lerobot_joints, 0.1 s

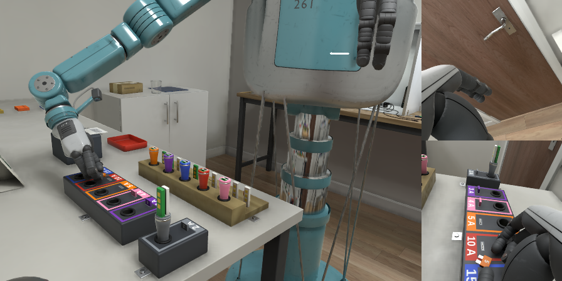R joints 49 33 -38 13 105 -74 -79, 453 -378 39, -29 35 -89, 77 64 0, 13, tips 17 27 106, 17 67 108, 6 43 74. L joints 72 31 -72 121 38 -98 77, 464 92 310, 0 0 -100, -100 0 0, 96, tips 15 12 123, 21 -106 124, 4 -106 125. Torso joints 361. Base. Camera 947 70 313, -89 -36 -28, -39 92 4
{"right_j1.pos": 48.7, "right_j2.pos": 32.8, "right_j3.pos": -37.5, "right_j4.pos": 13.0, "right_j5.pos": 104.9, "right_j6.pos": -74.3, "right_j7.pos": -79.1, "right_grip.pos": 13, "right_thumb_x.pos": 17.1, "right_thumb_y.pos": 27.3, "right_thumb_z.pos": 106.5, "right_index_x.pos": 17.2, "right_index_y.pos": 66.7, "right_index_z.pos": 107.9, "right_middle_x.pos": 6.4, "right_middle_y.pos": 43.3, "right_middle_z.pos": 74.1, "left_j1.pos": 71.9, "left_j2.pos": 31.4, "left_j3.pos": -71.7, "left_j4.pos": 120.7, "left_j5.pos": 38.5, "left_j6.pos": -98.3, "left_j7.pos": 76.7, "left_grip.pos": 100, "left_thumb_x.pos": 15.2, "left_thumb_y.pos": 12.0, "left_thumb_z.pos": 123.1, "left_index_x.pos": 21.2, "left_index_y.pos": -105.7, "left_index_z.pos": 124.2, "left_middle_x.pos": 4.1, "left_middle_y.pos": -106.2, "left_middle_z.pos": 125.3, "t1.pos": 360.9, "forward.pos": 0.0, "left.pos": 0.0, "turn_left.pos": 0.0}

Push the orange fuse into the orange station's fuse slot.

{"right_j1.pos": 49.1, "right_j2.pos": 32.2, "right_j3.pos": -37.4, "right_j4.pos": 11.3, "right_j5.pos": 104.9, "right_j6.pos": -74.3, "right_j7.pos": -80.2, "right_grip.pos": 14, "right_thumb_x.pos": 16.8, "right_thumb_y.pos": 27.2, "right_thumb_z.pos": 106.2, "right_index_x.pos": 17.2, "right_index_y.pos": 66.6, "right_index_z.pos": 107.8, "right_middle_x.pos": 6.4, "right_middle_y.pos": 43.5, "right_middle_z.pos": 73.8, "left_j1.pos": 71.9, "left_j2.pos": 31.4, "left_j3.pos": -71.7, "left_j4.pos": 120.7, "left_j5.pos": 38.5, "left_j6.pos": -98.3, "left_j7.pos": 76.7, "left_grip.pos": 100, "left_thumb_x.pos": 15.2, "left_thumb_y.pos": 12.0, "left_thumb_z.pos": 123.1, "left_index_x.pos": 21.2, "left_index_y.pos": -105.7, "left_index_z.pos": 124.2, "left_middle_x.pos": 4.1, "left_middle_y.pos": -106.2, "left_middle_z.pos": 125.3, "t1.pos": 360.9, "forward.pos": 0.0, "left.pos": 0.1, "turn_left.pos": 0.0}
